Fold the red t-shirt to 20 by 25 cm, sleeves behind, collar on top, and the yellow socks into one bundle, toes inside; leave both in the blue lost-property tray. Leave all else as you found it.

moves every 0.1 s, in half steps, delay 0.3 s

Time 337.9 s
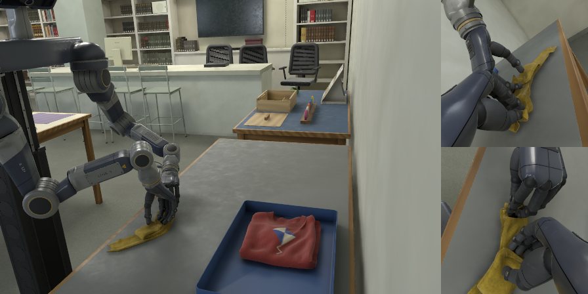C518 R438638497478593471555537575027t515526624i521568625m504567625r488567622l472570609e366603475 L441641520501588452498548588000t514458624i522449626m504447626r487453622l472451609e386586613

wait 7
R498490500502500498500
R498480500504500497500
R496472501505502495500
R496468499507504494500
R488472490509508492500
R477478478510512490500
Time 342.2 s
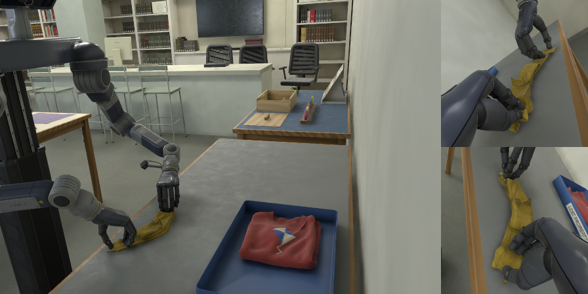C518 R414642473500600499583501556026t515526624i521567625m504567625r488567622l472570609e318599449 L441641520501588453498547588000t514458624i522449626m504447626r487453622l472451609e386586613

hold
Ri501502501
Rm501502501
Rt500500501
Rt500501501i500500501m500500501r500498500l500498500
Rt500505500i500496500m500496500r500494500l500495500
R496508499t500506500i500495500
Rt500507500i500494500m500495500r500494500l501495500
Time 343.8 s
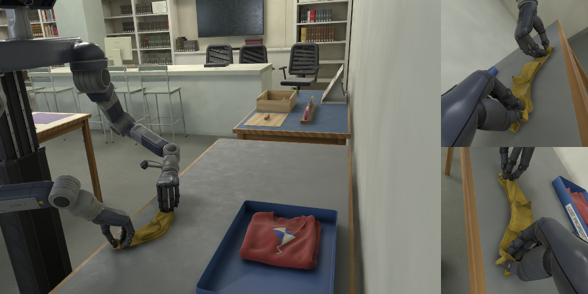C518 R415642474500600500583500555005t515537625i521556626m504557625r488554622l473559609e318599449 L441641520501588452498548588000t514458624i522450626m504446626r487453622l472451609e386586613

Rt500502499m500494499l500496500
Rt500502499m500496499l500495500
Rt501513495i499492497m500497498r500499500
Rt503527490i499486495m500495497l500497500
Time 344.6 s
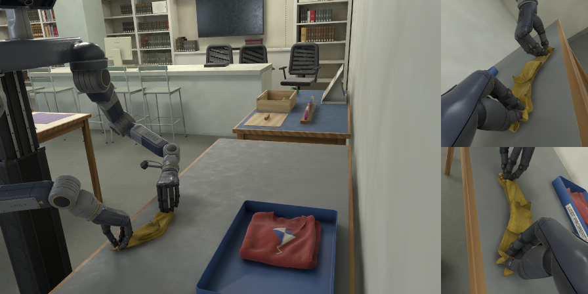C518 R415642474500600500583500556000t515539625i521553626m504552626r488547622l472550609e318599449 L441641520501588452498548588000t513458624i522450626m504446626r487453622l472451609e386586613

R498508500
R500508502
hold
R502508502
R502506502
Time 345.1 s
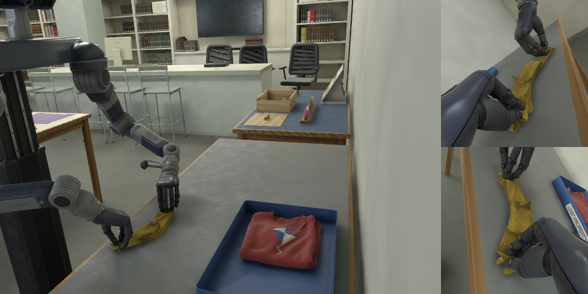C518 R415642474500600500583500555000t515541625i522553626m505552625r488547622l472549609e319599450 L441641520501588453498547588000t513458624i522450626m504446626r487453622l472451609e386586612

R500506502
R500508502
R500508502
hold
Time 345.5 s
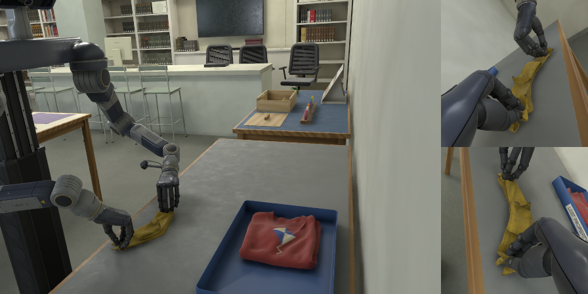C518 R416642474500600500583500556000t515541625i522553626m505552625r488547622l472549609e320599450 L441641520501588453498548588000t513458624i522450626m504446626r487453622l472451609e386586612

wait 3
R500504502498500502500
R502498502497500505500
R505490503495498507500
R507482505495498507500
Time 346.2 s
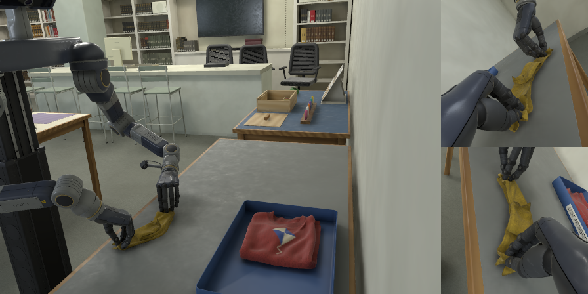C518 R416642474500600500583500555000t515541625i522553626m505552625r488547622l472549609e320599450 L441641520501588453498547588000t513458624i522450626m504446626r487453622l472451609e386586612

R510478508494496509500
R510476510492496512500
R515476511490494512500
R517478515489492515500
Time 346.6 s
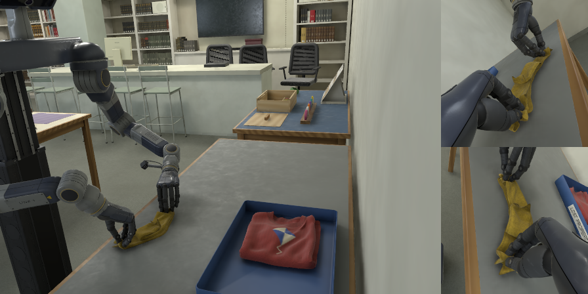C518 R417640475496600497583505556000t515541625i522553626m505552625r488547622l472549609e324601452 L441641520501588453498548588000t513458624i522450626m504446626r487453622l472451609e386586613

R518482517489490515500
R518484519489490515500
R519488523487490515500
R521494522487490515500
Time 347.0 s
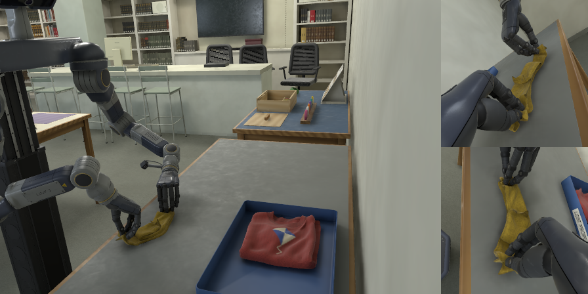C518 R420635477486598490579517559000t515541625i522553626m505552625r488547622l472549609e336605458 L441641520501588453498547588000t513458624i522450626m504446626r487453622l472451609e386586613

R521500522487490515500
R521502522485490515500
R521504522483490516500
R519506523485490515500
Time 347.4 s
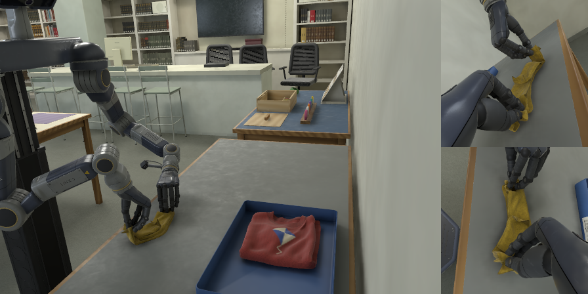C518 R424632482476595479571532562000t515541625i522553626m505552625r488547622l472549609e350606466 L441641520501588453498548588000t513458624i522450626m504446626r487453622l472451609e386586613

R517508523485490515500
R517510521485492515500
R514512520486494513500
R511514516488494511500
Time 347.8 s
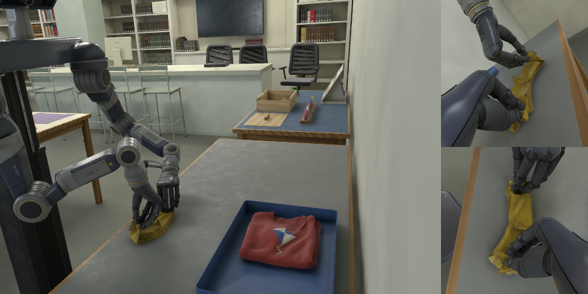C518 R428633485468589468563546563000t515541625i522553626m505552625r488547622l472549609e362604473 L441641520501588453498548588000t513458624i522450626m504446626r487453622l472451609e386586613

R506512511489496508500
R504508507493498506500
hold
hold
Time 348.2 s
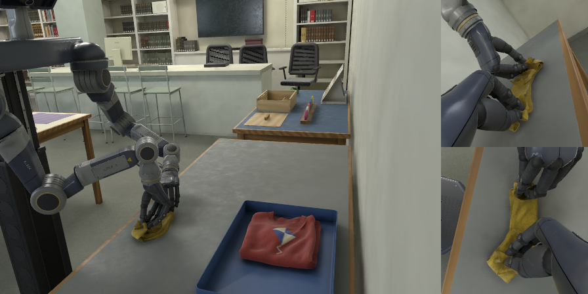C518 R432636490460580455553560560000t515541625i522553626m505552625r488547622l472549609e371601478 L441641520501588452498548588000t513458624i522450626m504446626r487453622l472451609e386586613

hold
R502498500t504535482
R506496501t503527486i498486493m500495496r500504500l500503501
R507494503t501507496i499500499m499505499r500510500l499511501
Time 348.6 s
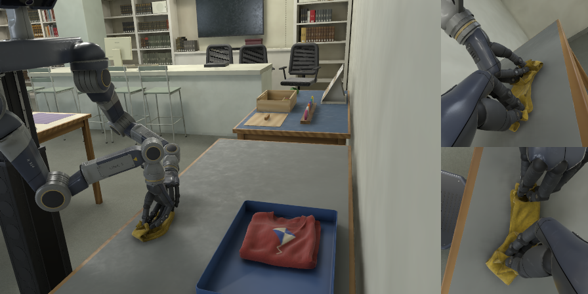C518 R433637491458577452550564558000t515541625i522553626m505552625r488547622l472549609e373600479 L441641520501588452498548588000t513458624i522450626m504446626r487453622l472451609e386586613

R505494503t500490499i499511499m499511499r500514500l500517500
Rt500485500i499513499m500513500r500515500
R500498498t500482501i499513499m500512501r500511500l501507499
Rt500491501i500506500m500506501r500507500l501505500
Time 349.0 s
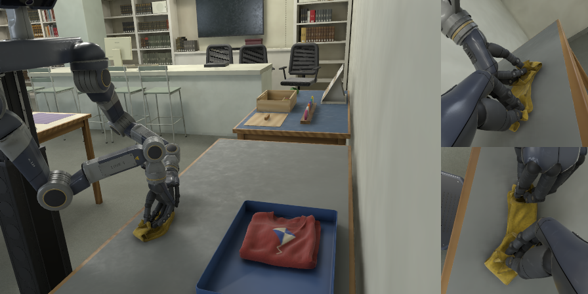C518 R434636492458577452550563559000t515542624i522555626m504555624r488553622l472555610e374600479 L441641520501588452498548588000t513458624i522450626m504446626r487453622l472451609e386586613

Rt500498500i500501500m500501500
Rm500499500l500503500
hold
hold
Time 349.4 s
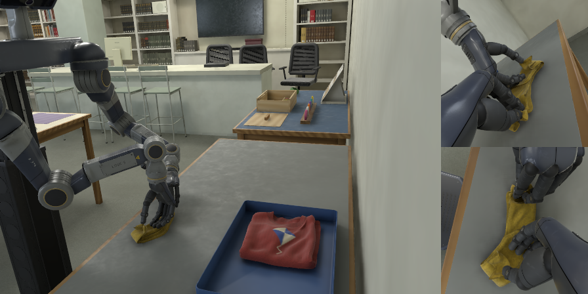C518 R435636492458577452550563559027t515526624i521568625m504567625r488566622l473567609e374600480 L441641520501588452498548588000t513458624i522450626m504446626r487453622l472451609e386586613

hold
R503492505507500492500
R506482509512500487500
R501476506516500487500
R498474500516502487500
R497472496516506487500
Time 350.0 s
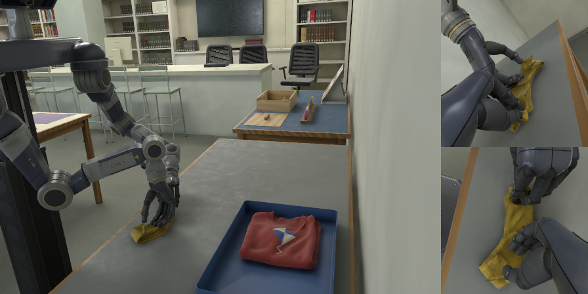C518 R435635493461580455553560561025t515527624i521567625m504566625r488567622l472569609e374600479 L441641520501588452498548588000t513458624i522450626m504446626r487453622l472451609e386586613

R494470493514506487500
R493466487514506487500
R493466485514508487500
R494478489
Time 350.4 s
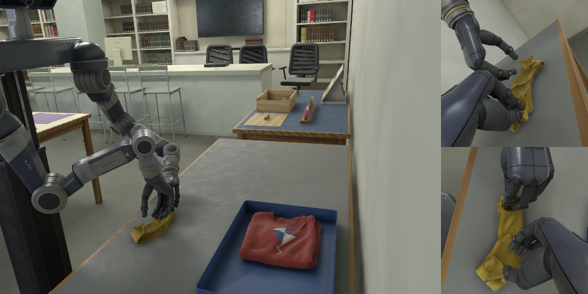C518 R436629493469588465560547565025t515527624i521567625m504566625r488567622l472569609e371601478 L441641520501588452498548588000t513458624i522450626m504446626r487453622l472451609e386586613

hold
R498500498500500500500
hold
Rt500503500i500498500m500496500r500496500l500496500
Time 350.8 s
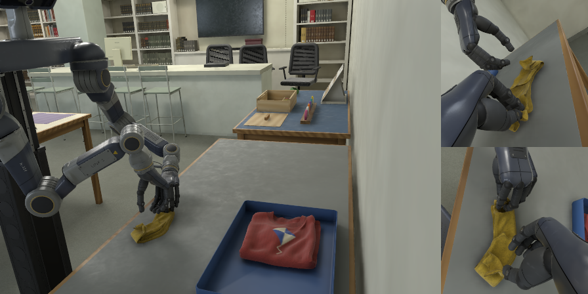C518 R435624491474593473565537566025t515527624i521567625m504566625r488567622l472569609e367603476 L441641520501588452498548588000t513458624i522450626m504446626r487453622l472451609e386586613

R495498495502500498500t500504500i500497500r500495500l500495500
R490498490503502495500t500504500m500496500r500495500l500495500
R482500483507504494500t500504500i500497500m500497500
R477502478509506492500i500497500
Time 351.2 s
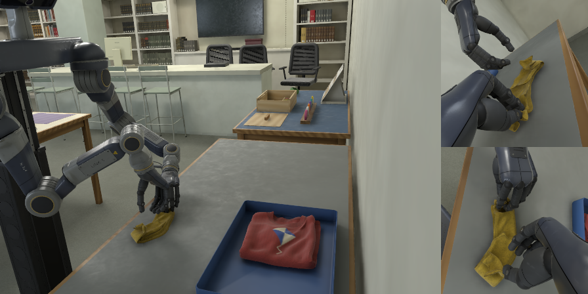C518 R435624491474593473565537566022t515528624i521566625m504565625r488565622l472567609e367603476 L441641520501588452498548588000t513458624i522450626m504446626r487453622l472451609e386586613

R474502475510506490500t500499500i500499500m500501500
R470504474512506487500t500504499i500499500m500499500
R470506474512508487500t500501500i500499500m500500501
R472508475512508487500t500504499m500499500
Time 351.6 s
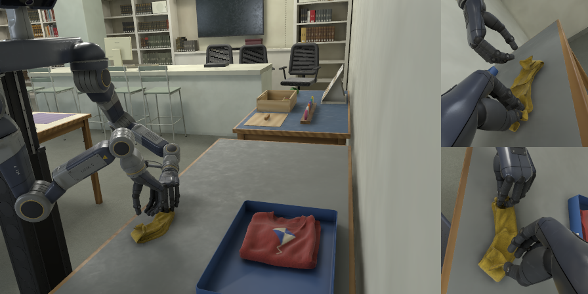C518 R432624488478595478569532565015t515532624i521563625m504561625r488562622l472563609e362604472 L441641520501588452498548588000t513458624i522450626m504446626r487453622l472451609e386586613

R473508477512508487500t501509498i500496499m500497499
R473510477510508488500t500499501i500499501m500500499
R473512479510506488500t500501500i499500500m500499500
R473514479510504490500t499494502i500501501m500502501
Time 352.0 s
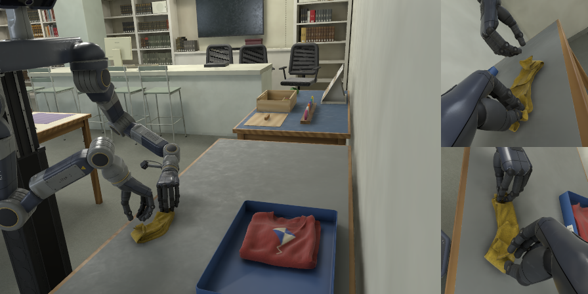C518 R426626483487598488575517564011t515535623i521561625m504561625r488561622l472563609e350606465 L441641520501588452498548588000t513458624i522450626m504446626r487453622l472451609e386586613

R473520479508504490500
R478526482506504491500m500501500e439482462
R486528491507504492500e455484469
R496528501505502495500
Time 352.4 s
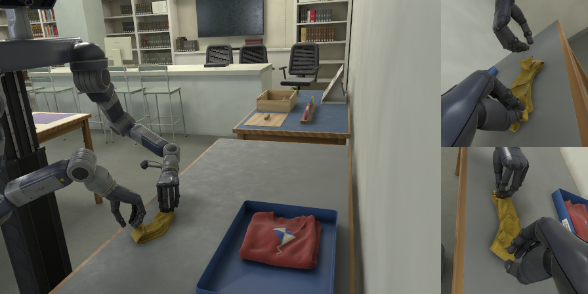C518 R422628479494600495579507561009t515536624i520560625m504560625r488561622l472563609e336605458 L441641520501588452498548588000t513458624i522450626m504446626r487453622l472451609e386586613

R508524509
R515516515500500498500
R521508520
R525502521500498500500
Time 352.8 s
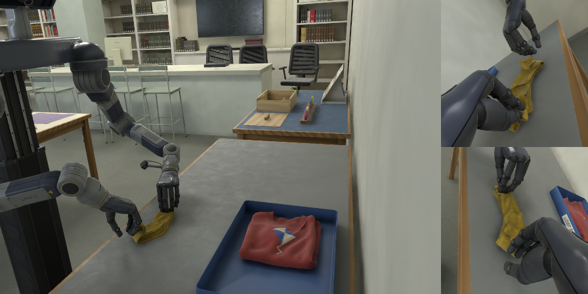C518 R419635477500600500581500559013t515533625i521561626m504561625r488561622l472563609e326602452 L441641520501588453498547588000t513458624i522450626m504446626r487453622l472451609e386586612

R525502521500498500500
R527500523
R525500523500498498500
R523502524500496500500
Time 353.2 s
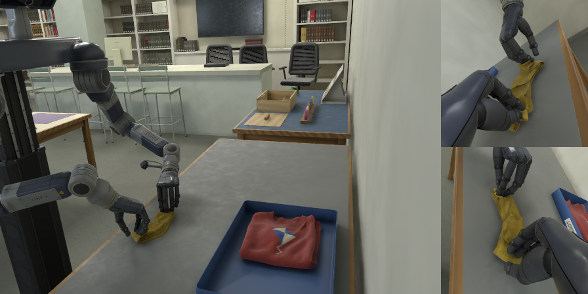C518 R425637482500600500580500560013t515533625i521561626m504561625r488561622l472563609e331603454 L441641520501588453498547588000t513458624i522450626m504446626r487453622l472451609e386586612

R523502522500496500500
R525502521
R523502522500498500500
R523502522
